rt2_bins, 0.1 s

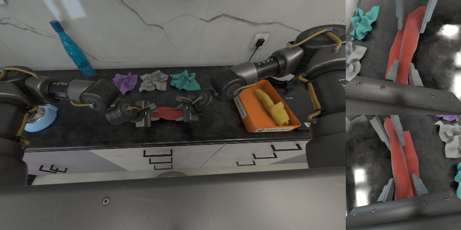R 449 -47 38, 31 50 -81, 94 -1 35, 47. L 451 62 34, 43 -50 -76, -87 0 -49, 27. Base. Head -3 56. Camera 121 -3 520, 56 -3 -83, -5 -100 0

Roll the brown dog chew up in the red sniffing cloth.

0 128 128 127 128 119 128 145 128 128 128 128 128 128 202 128 128 128 128 128
